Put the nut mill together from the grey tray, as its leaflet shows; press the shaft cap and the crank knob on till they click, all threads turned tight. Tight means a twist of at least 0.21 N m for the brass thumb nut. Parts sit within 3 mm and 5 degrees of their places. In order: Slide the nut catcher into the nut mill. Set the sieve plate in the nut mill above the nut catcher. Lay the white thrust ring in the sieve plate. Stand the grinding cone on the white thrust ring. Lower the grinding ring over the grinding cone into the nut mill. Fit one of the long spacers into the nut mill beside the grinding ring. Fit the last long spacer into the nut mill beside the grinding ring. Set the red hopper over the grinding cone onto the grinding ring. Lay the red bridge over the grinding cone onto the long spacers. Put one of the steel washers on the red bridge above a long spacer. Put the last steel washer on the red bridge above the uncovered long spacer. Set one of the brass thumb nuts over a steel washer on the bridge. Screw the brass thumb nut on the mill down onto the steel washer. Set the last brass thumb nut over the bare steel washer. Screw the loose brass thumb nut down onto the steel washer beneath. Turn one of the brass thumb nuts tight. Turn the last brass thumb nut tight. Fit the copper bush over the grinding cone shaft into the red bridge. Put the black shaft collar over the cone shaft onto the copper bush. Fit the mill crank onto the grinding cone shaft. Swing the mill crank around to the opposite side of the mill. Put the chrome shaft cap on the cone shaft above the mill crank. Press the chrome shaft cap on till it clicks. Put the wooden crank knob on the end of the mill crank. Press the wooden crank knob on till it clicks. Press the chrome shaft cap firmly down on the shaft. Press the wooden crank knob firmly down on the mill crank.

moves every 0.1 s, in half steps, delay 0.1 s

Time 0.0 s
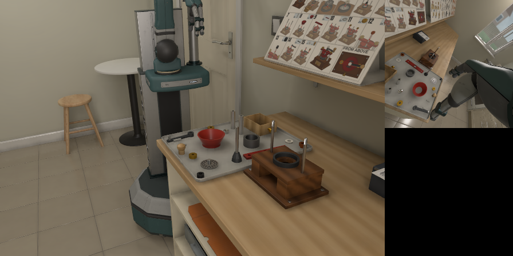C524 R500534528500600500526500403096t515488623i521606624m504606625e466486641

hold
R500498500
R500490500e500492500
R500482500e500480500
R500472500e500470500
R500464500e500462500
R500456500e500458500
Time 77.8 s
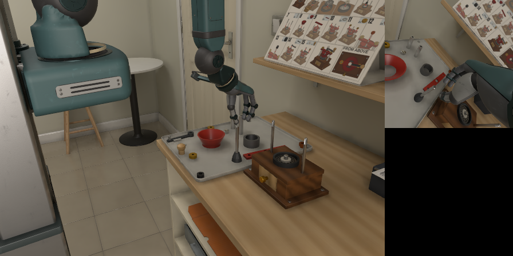C524 R532593471505600503583494556023t515528624i524566625m506567625e499455444

Rt500504500i500496500m500496500
Rt500504499i499496499m500497499
Rt499500500i500499500m501500500
Rt500503500i500499500m500499500
Rt500498501i500502501m500501501
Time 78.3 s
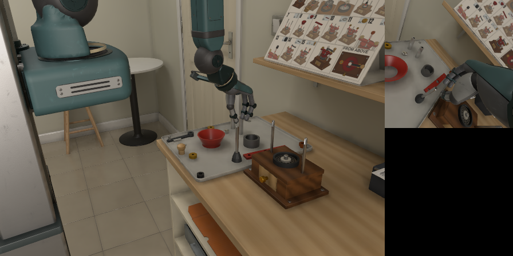C524 R532593471505600503583494556017t515531624i524563625m507564625e499455444

Rt500503500i500499500m500498500
Rt500501500m500499500
Rt500505499i500497499m500497499
R499504503t500498500i500501500m500500501
R493520511500496500500i500501501
R486538520500494500500t500497501m500501501
R489544517
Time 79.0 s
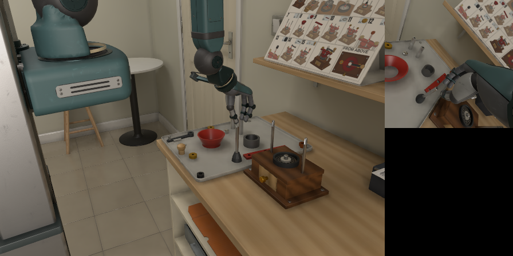C524 R530597472505600503582494558018t515531624i524563626m507564626e500459447

R494540508500498500500
R499534503
R500528500
R500518500
hold
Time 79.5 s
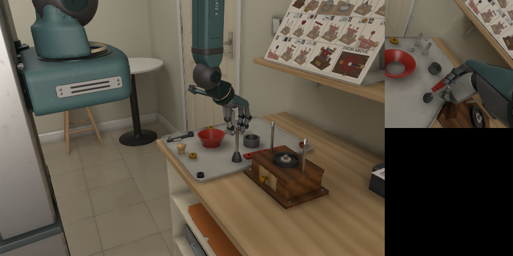C524 R530605474505600503581494558018t515530624i524563626m507564626e503467450

hold
Rt500506500i500493500m500494500
hold
Ri500493499m500494499
Rt500505500i500492499m500494499
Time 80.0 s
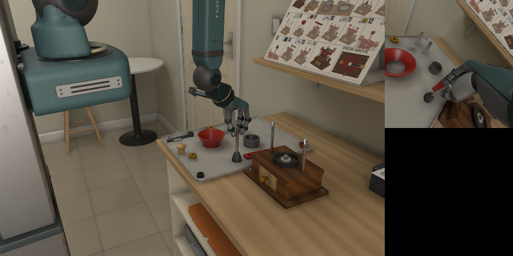C524 R530606474505600503581494558006t515536625i524557626m507558626e503467450

Rt500505500m500494500
Rt500500499i500499500
Rt500505498i499498499m500499499
Rt501510496i498496498m499498497
hold
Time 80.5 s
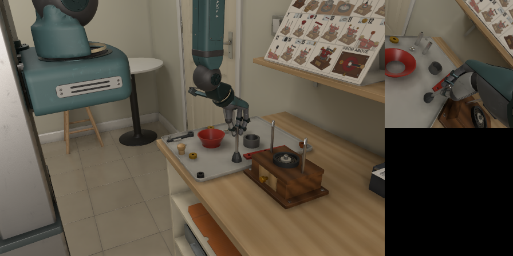C524 R530606474505600503581494558001t515537624i524553626m506555625e503467450

Ri499495498m500496498
hold
hold
R500466500t501509497
R501432497
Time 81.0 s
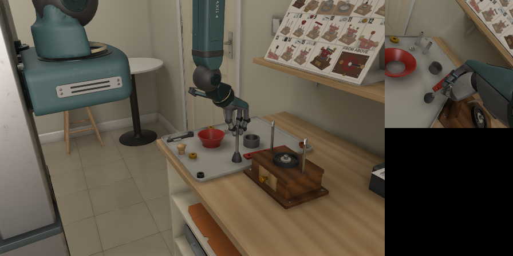C524 R530605474505600503581494558001t515538624i524553625m507555625e502465449

R507410485500504500500m499495498
R513408466500510500500t501510497i498495498
R528426441500516500500t502512496i498494498m499494497
R541448418500522500500
R547466405500526500500
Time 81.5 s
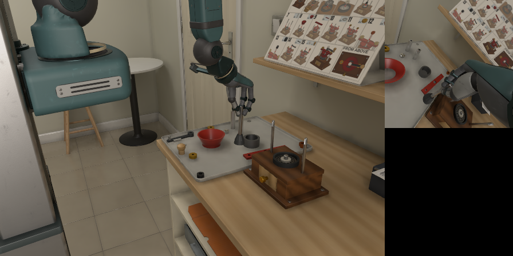C524 R534585465505600503586494551000t515539624i524553625m506554625e496446436

R550476400500528500500
R557482402500528500500
R566488411500526500500
R575500437500520500500
R575510465500512500500
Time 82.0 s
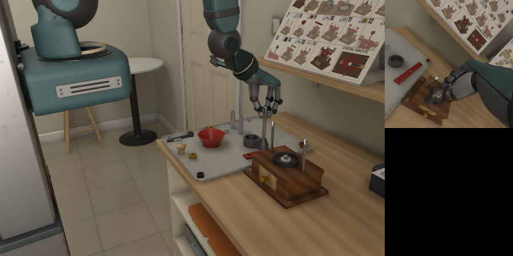C524 R548580442506600502596494529000t515539624i524553626m506554625e500444422

R558514490
R539512501
R520506502
hold
hold
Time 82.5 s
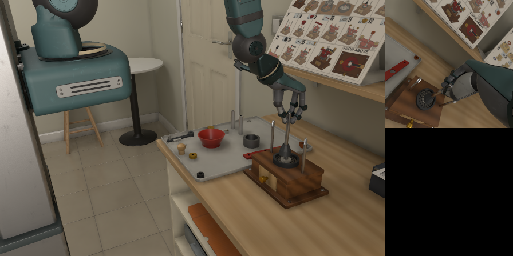C524 R559583440506600502597494526000t515539624i524553626m506554625e503448421

hold
R498500501500500500500
hold
hold
hold
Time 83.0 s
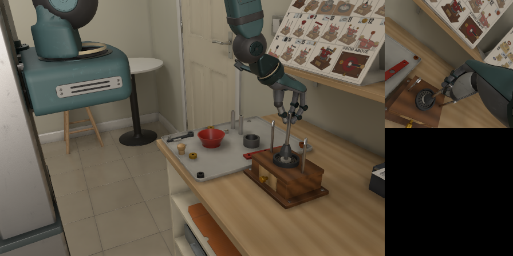C524 R559583440506600502597494526000t515539624i524553626m506554625e504448421

R501500504500498500500
R503502508
R503506508
R501508504t501511496i498493497
R500508500
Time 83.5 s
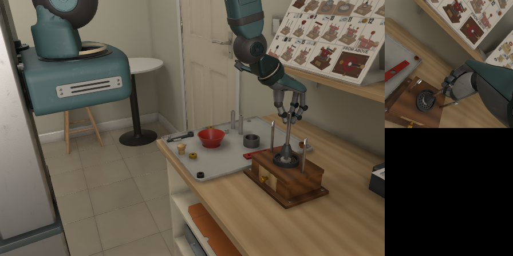C524 R559584441506600502596494526000t515539624i524553626m506554625e504449422

R500506500
R500504500
hold
hold
hold
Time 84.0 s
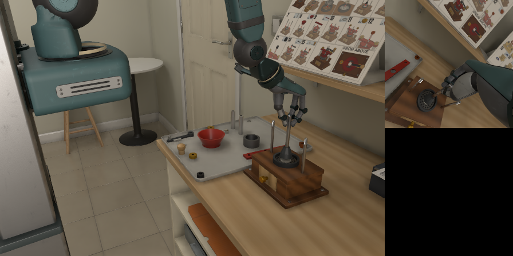C524 R560585441506600502596494526000t515539624i523553625m506554625e505450422

R499502498
R499506496
R498508494
R498506494
hold
R499500498500500500500
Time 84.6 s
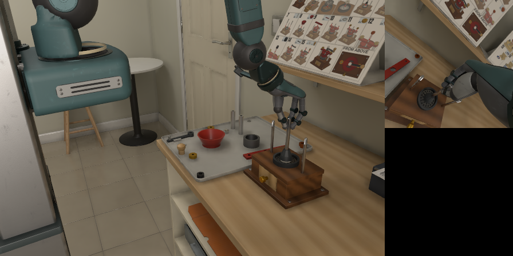C524 R559587440506600501596494526000t515539624i523553625m506554625e506451422

hold
hold
Rt501508498i499495498m500496498
Rt500503499i500498499m500499499
Rt500499500i500501500m500501500
R500500500t500497500i500503500m500503500
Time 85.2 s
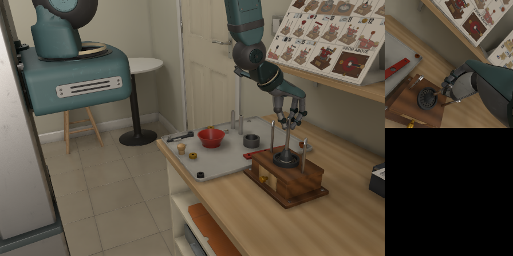C524 R559587440506600501596494526002t515537624i524554625m506555625e506451422

Rt500495500i499505500m500505500
Rt500496500i500504500
Rt500499500i500503500
Rt501500500i500504500
Rt501500500i500503500m500501500
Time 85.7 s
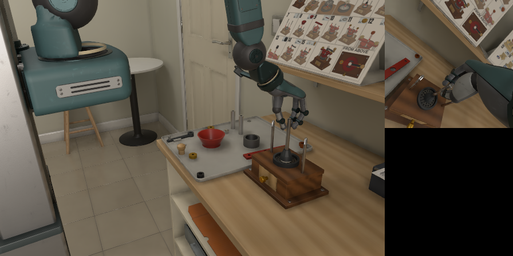C524 R559587440506600501596494526010t515534624i523559625m506560625e506451422

Rt500499500
hold
hold
R500466500
R499438504t500493500i500506500m500507500
R491452529504498501500t500481500i500518500m500519500
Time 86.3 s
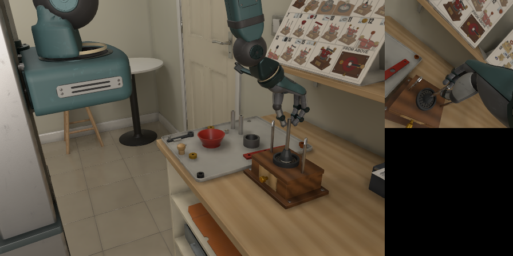C524 R559581441506600501596494526015t515532624i523562625m506562625e502446421

R482494557510498503500t500473500i500526500m500522501
R479534579512496504500i500521500m500521500
R477558586512496504500
R474570588512496504500
R472570588513496506500
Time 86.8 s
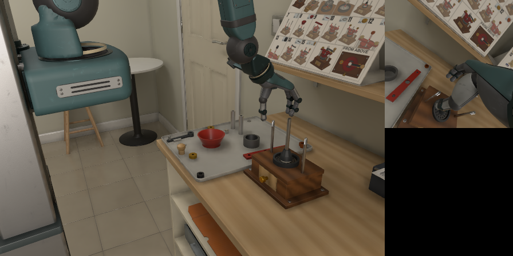C524 R554589459502599511596494529068t515505624i524588625m506589625e504453432

R472570590513496506500
R472570590513496506500
R474570590513498506500
R474568588513498506500
R475564581512498504500
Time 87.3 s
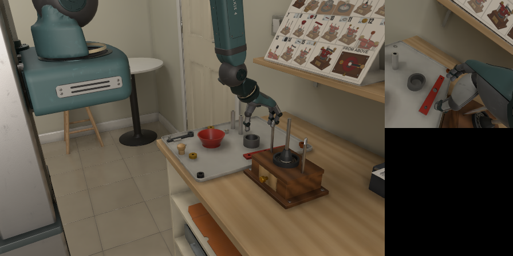C524 R547607482496598522595497531069t515505624i524588625m506589625e507471448

R480554569510498505500
R484540552508500504500
R489526534505500502500
R493512517
hold
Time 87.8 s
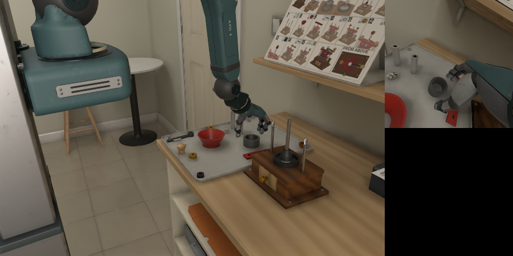C524 R543616495493596527595498531069t515505624i524588625m506589625e505482456

R500500500500500500500
R500500500
hold
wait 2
R510512516
R519524529500498500500
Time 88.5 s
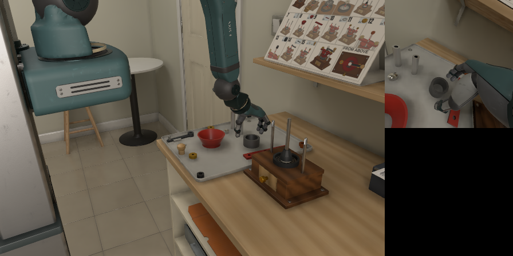C524 R545618497493596527595498532069t515505624i524588625m506589625e505483456

R518532528
R512534515
R504530505
R501522502
R500514500
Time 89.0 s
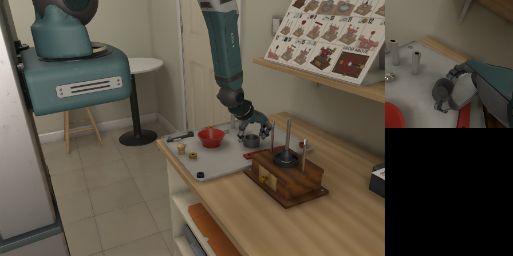C524 R547625500492596527595498533069t515505624i524588625m506589625e506491458

hold
hold
Rt500507500i500495500m500495500
hold
Rt500506500i500495500m500495500
Rt500505500i500495500m500495500
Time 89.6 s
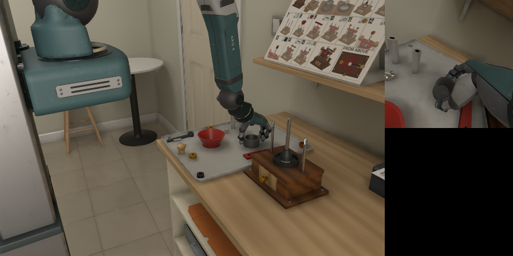C524 R547626500492596527595498532058t515511624i524584625m506584625e506492458

Rt500504500i500495500m500495500
Rt500504500i500495500m500495500
Rt500499500i501500500m500495500
Rt501504500i500499500m500499500
Rt501510499i500496499m500497499
Rt501517498i499492499m500495499
